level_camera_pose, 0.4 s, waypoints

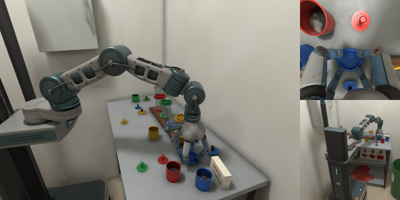R 144 459 521, 0 100 0, 45 0 89, 57, tips 0 -38 157, 37 0 157, 0 38 157, -39 0 157. Camera 486, -1 39 92, 100 3 0
R536615380500600500545500589057t500500500i500500500m500500500r500500500

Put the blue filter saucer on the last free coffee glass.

R536600383500600500544500590042t500511497i484500495m500483495r517500495
